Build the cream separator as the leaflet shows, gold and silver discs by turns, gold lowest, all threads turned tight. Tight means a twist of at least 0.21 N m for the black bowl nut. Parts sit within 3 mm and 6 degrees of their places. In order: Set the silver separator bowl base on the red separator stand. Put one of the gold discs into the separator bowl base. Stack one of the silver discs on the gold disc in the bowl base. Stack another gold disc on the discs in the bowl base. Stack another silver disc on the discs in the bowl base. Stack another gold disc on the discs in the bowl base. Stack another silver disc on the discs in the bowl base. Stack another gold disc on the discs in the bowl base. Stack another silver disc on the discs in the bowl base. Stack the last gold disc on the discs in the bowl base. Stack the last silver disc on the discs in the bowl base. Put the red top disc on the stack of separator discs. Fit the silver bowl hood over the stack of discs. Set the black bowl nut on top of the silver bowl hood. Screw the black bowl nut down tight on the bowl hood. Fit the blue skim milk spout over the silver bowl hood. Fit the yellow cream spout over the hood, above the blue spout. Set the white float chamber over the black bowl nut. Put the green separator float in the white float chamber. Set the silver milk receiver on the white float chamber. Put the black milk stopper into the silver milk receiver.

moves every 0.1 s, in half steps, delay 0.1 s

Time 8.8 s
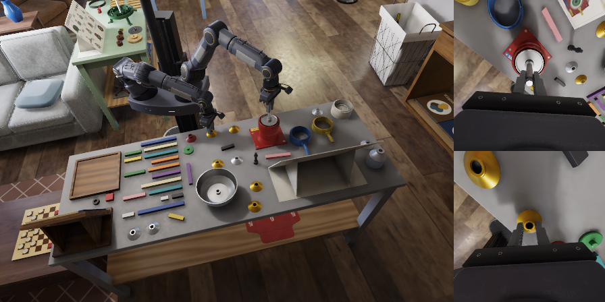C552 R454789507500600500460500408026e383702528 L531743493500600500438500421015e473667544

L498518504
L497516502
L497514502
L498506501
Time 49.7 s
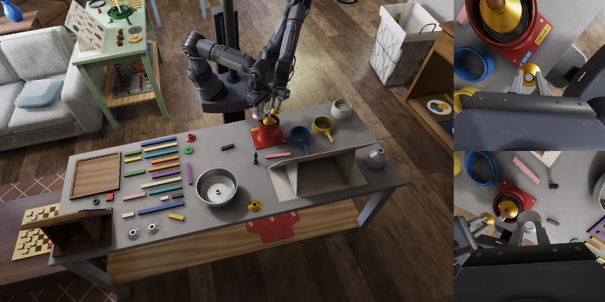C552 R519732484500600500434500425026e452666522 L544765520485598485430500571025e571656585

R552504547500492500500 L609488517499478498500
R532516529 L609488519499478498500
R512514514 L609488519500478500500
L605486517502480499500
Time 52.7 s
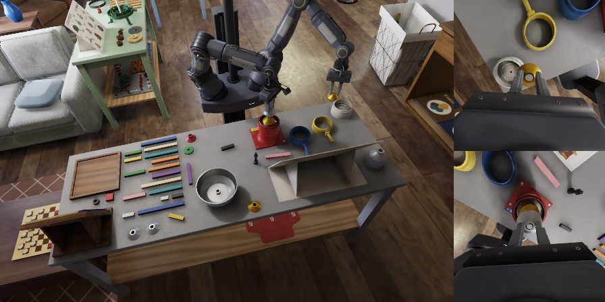C552 R531741493500600500438500421026e460668522 L619758532494598480404500529025e575658590

R498548501
R498548501
R497540502
R497528502
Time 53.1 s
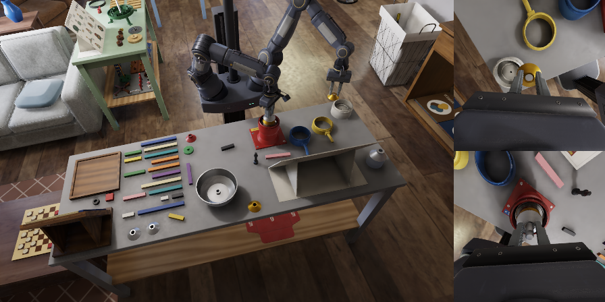C552 R531751493500600500438500421026e461669521 L619758532494598480404500529025e575658590

R497520502e502510489
R498510501
hold
hold
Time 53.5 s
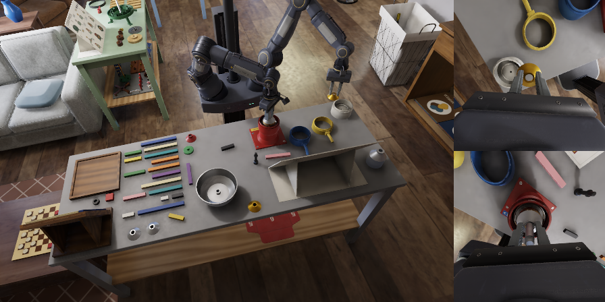C552 R531754493500600500438500421026e461671519 L619758532494598480404500529025e575658590

R498502501500500500510
hold
hold
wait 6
L497498502
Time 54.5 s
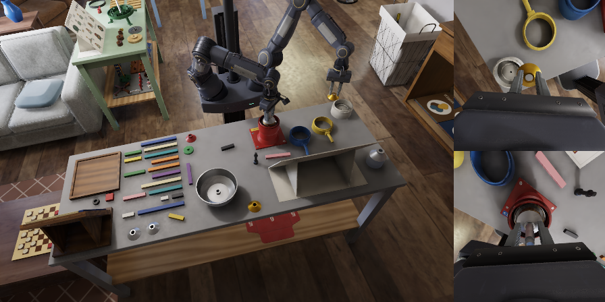C552 R531755493500600500438500421036e461671519 L619758532494598480404500529025e575658590

R497494502 L496496501500498500500
R497478502 L493484490500494500500
R497458500 L488466479500488500500
R495430496 L483444465499480498500
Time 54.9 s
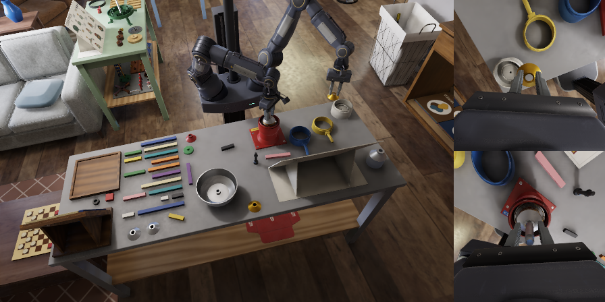C552 R531752493500600500438500421036e461671519 L619756530494598480404500526025e575658590

R491414487499504498500 L478430454500474500500
R482410467497508495500 L475420447500470500500
R469422446494510495500 L474418445500470500500
R457448425493514493500 L474418445500470500500
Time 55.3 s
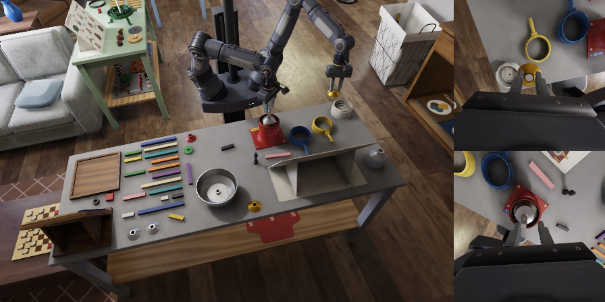C552 R529735488502600498435500424036e458667522 L614741520499598479400500507025e572656592

R454474413491518491500 L476426451500472500500
R449494406491520491500 L481444462500478500500
R449504406489518491500 L486460476498484501500
R450514403487518492500 L492478489
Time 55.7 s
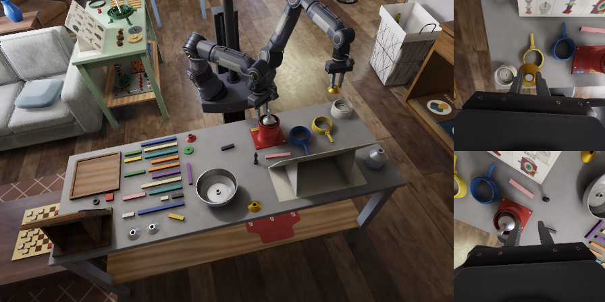C552 R519730469507599492426500433036e452667521 L610727511503598480401500489025e572656591

R448520405487520492500
R449526406487520492500
R452530409487518492500
R453536411487518495500
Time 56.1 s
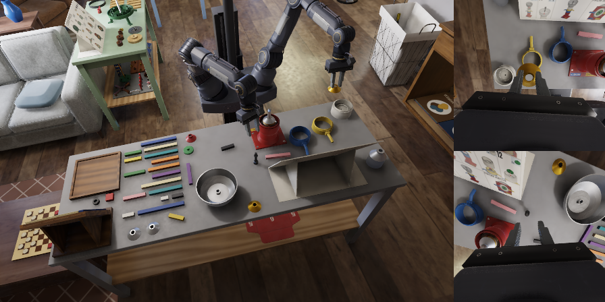C552 R508735449511598481418499443036e447670517 L610726510503598479401500487025e572656591

R452540409487520495500
R451538412487518495500
R450538411487518495500e489536464
R453538411485518493500
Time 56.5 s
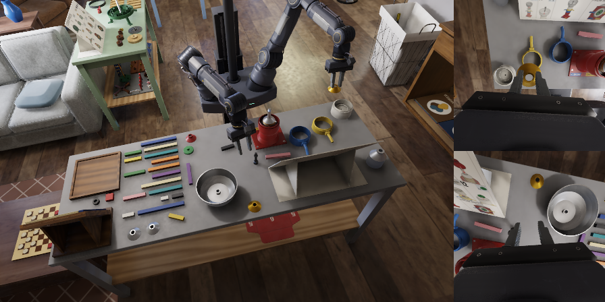C552 R498743430511595471411497455036e446676511 L610726510503598479401500487025e572656591

R453538411485518493500
R451538412487518495500
R451538412487520495500
R452538414487520495500
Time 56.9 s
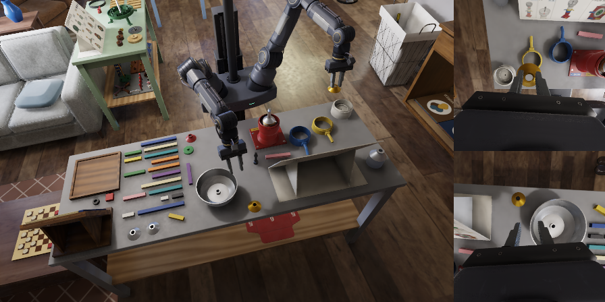C552 R488752411511591461405497468036e445685503 L610726510503598479401500487025e572656591

R451536412487518495500
R454534417487516495500
R456534423488516494500
R467526438489514495500
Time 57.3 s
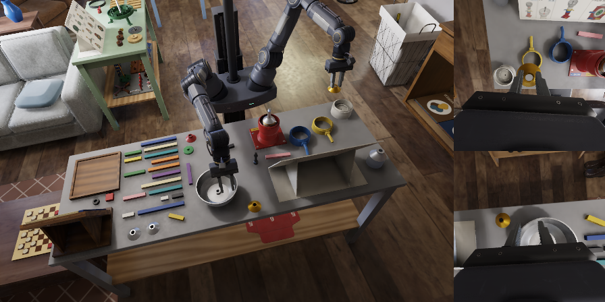C552 R478760392508587451402499481036e446698495 L610726510503598479401500487025e572656591

R476516458493510497500
R489506481
R495502496497502500500
hold
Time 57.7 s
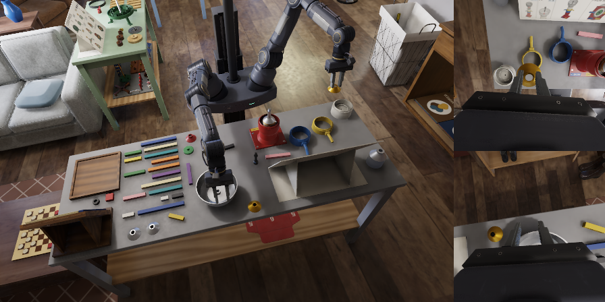C552 R474764384507585448401500487036e449709490 L610726510503598479401500487025e572656591

hold
L498498501
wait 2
R501496502
hold
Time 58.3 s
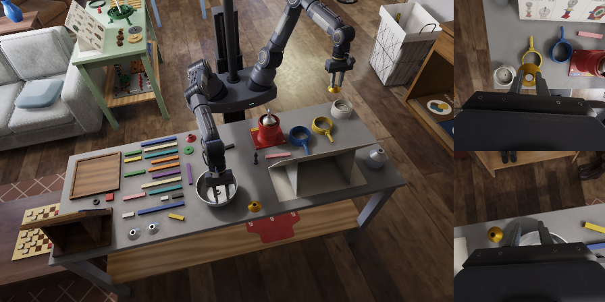C552 R474764384507585447401500487036e448708491 L609726510503598479401500487025e572656591

hold
hold
hold
B500494500
B500484500
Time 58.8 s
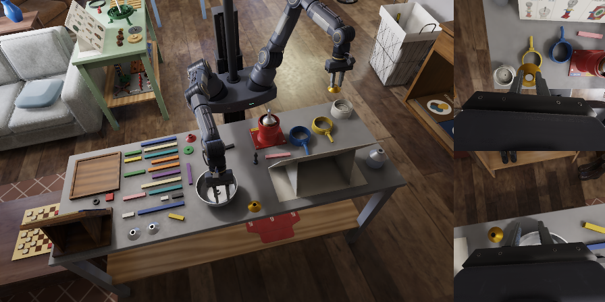C552 R474763384507585447401500487036e449709491 L609726510503598479401500487025e572656591

B500471499
B500461499
B500451499
B500443498
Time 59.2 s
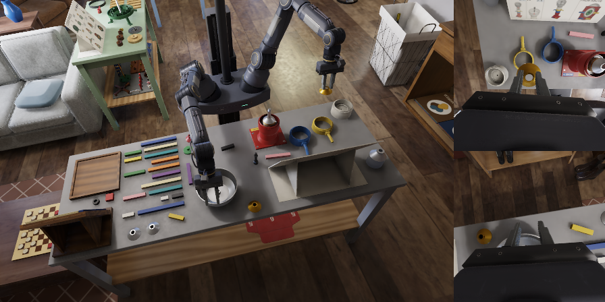C552 R461763381507585447401500488036e438709488 L596726507502598479401500487025e562656589

B500438498
B500435498
B500433498
B500432498
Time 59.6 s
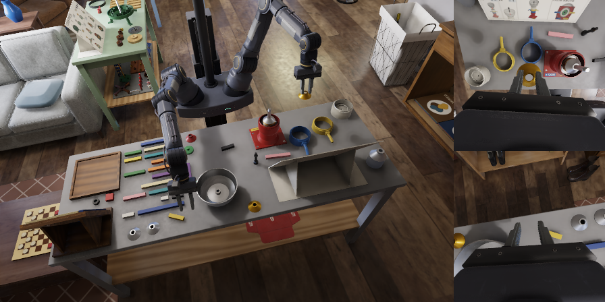C552 R434763376506585447401500488036e412709483 L570726500502598479401500488025e536656583

B500436498
B500440498
B500447498
B500457499
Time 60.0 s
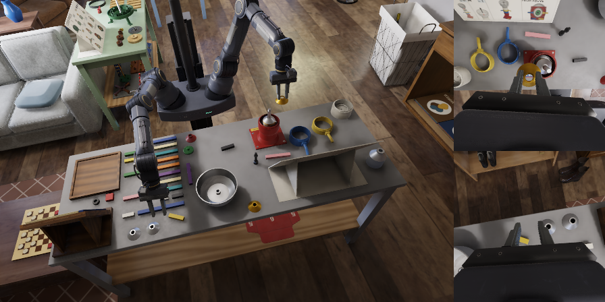C552 R406764371506585447401500489036e385709478 L543725494503598479401500488025e509656577

B500466499
B500478499
B500490500
hold
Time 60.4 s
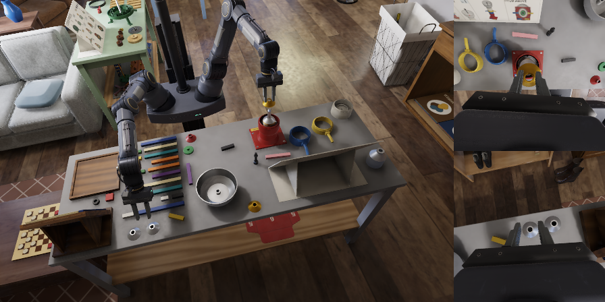C552 R392764368506585447401500489036e370709475 L530725491503598479401500489025e495656574

hold
hold
hold
R498516501 L498510501
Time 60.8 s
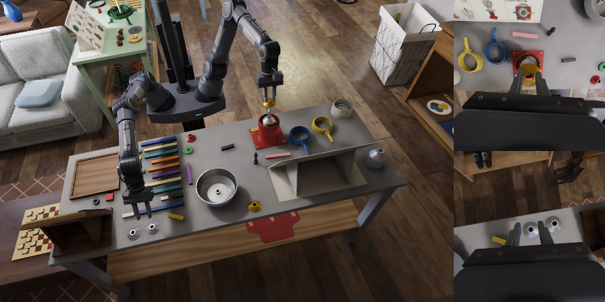C552 R394763368506585447401500489036e369709475 L531726492502598479401500489025e494656574

R501538502 L503524500
R501562502 L503530500
R498572501 L501526502
R498562501 L500514503
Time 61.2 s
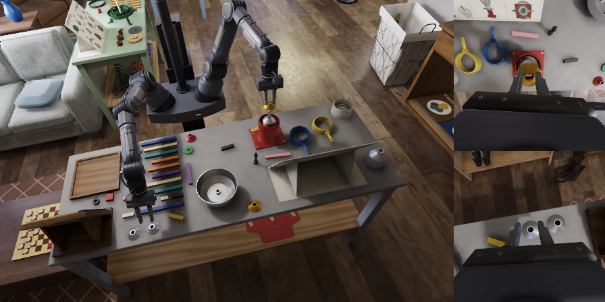C552 R394773368506585447401500489036e369712474 L531731491502598479401500489025e495656572

R500544503
R500520503
hold
hold
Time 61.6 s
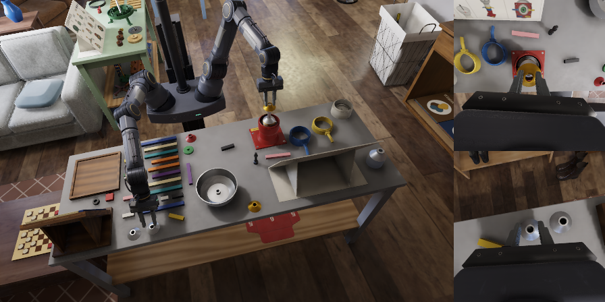C552 R394781368506585447401500489036e369716473 L531732492502598479401500489025e495656572

hold
hold
hold
L501498502
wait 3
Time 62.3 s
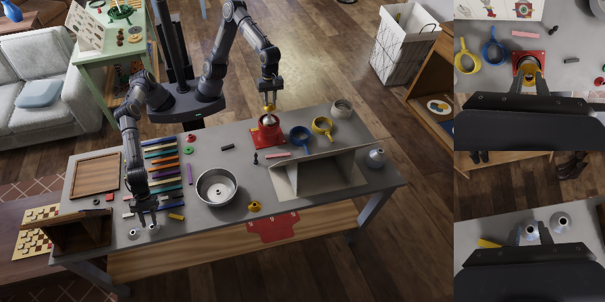C552 R394781368506585447401500489036e369716473 L532732491502598479401500489025e495656572

R500512503 L498514501
R497526502500498500500 L497530502502498499500
R497532502 L498534504
R497526502 L498528501
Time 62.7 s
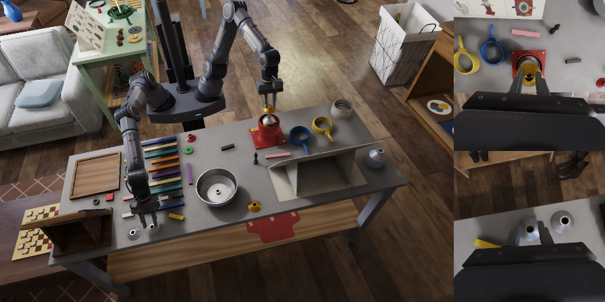C552 R394785368506585447401500488036e369717473 L531736491503598480401500488025e495657571

R500514503 L500524503
L500524503
L498534501
L498542501
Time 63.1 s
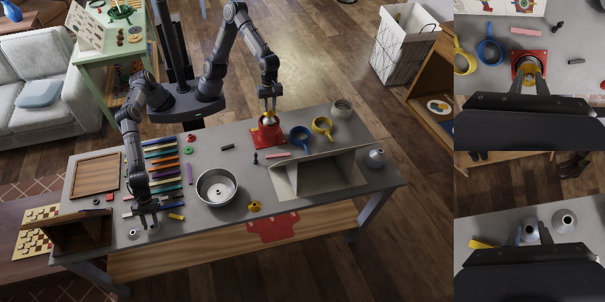C552 R394788368506585447401500488036e369719473 L532742492503598480401500488025e496657570

L498544501
L500536503
L500528503
L498518501
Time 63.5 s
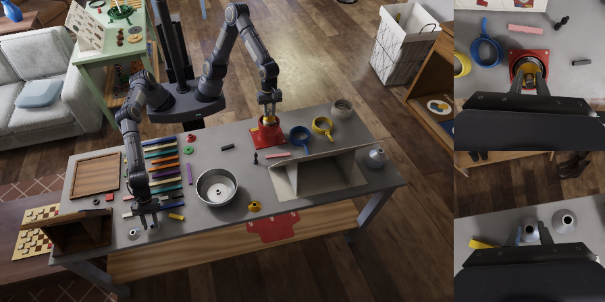C552 R394788368506585447401500488036e369719473 L531751492503598480401500488025e498658567

L498508501
hold
hold
R500498503500500500464 L500500503500500500511
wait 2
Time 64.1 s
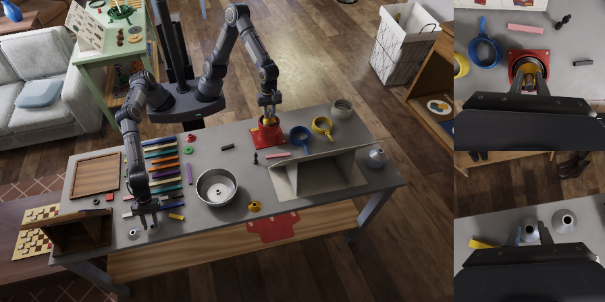C552 R394788368506585447401500488036e369719473 L531753491503598480401500488025e498658565

hold
hold
hold
R500490503 L498486501
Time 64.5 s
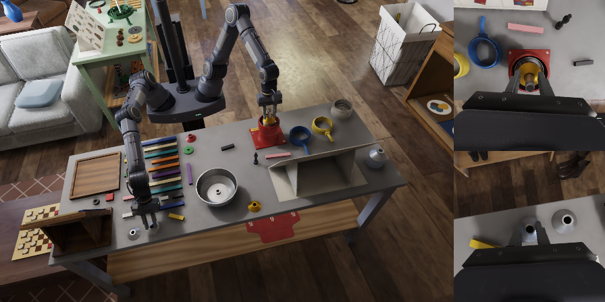C552 R394787368506585447401500488026e369719473 L532753492503598480401500488036e498658565

R500472503 L498466501
R511448512500498500500 L502440506
R529434531500494500500 L508416511
R549430549500490500500 L526412526503500500500
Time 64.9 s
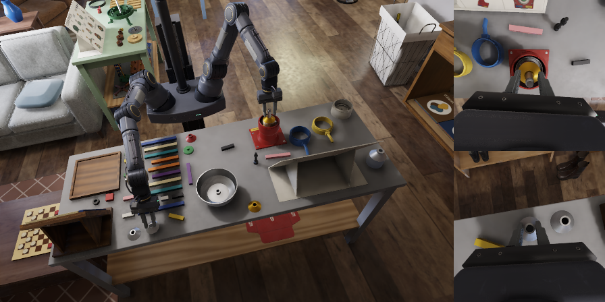C552 R395783369507585448401500487025e369715473 L532747492503598480401500488036e497658568

R564442560500486500500 L549428549508500501500
R573456566502484499500 L569458564511500502500
R576464571502482499500 L580488573513500501500
R576468574500482500500 L583510577513500501500
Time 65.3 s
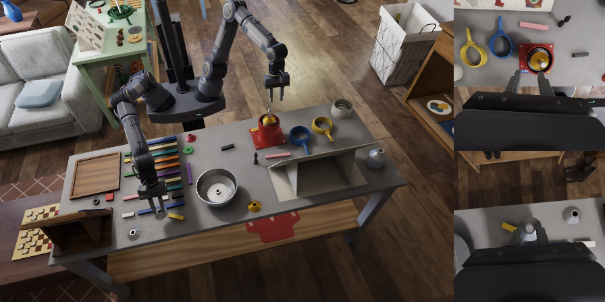C552 R407770380512585448402500478025e370698479 L541732500502599484401500488036e496657572

R578468573500482500500 L582518579513500501500
R578468573500482500500 L581518578513500501500
R576470571502484499500e513466525 L575518572513500501500
R578468573502484499500e514470524 L565516562511500502500
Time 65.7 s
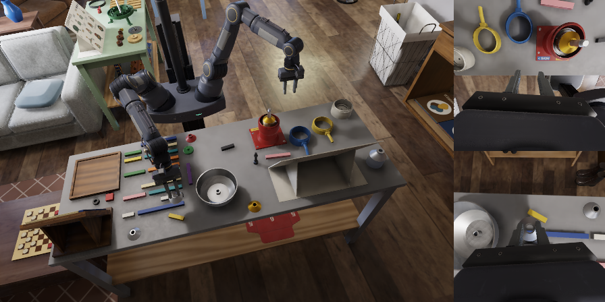C552 R424764395518585450406500466025e373687486 L559735516501600493401500488036e499659569

R575468572500482500500 L546512546507500500500
R577468576500482500500 L528506529504500499500
R574470571500484500500 L510500515
R574470571500484500500
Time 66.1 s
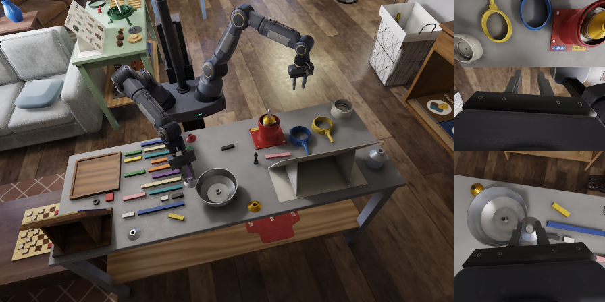C552 R441757410524585453411500454025e377680492 L570738526500600499401500488036e504661565

R576468571500482500500
R575468572500482500500
R575470572502482499500
R576470574502484499500
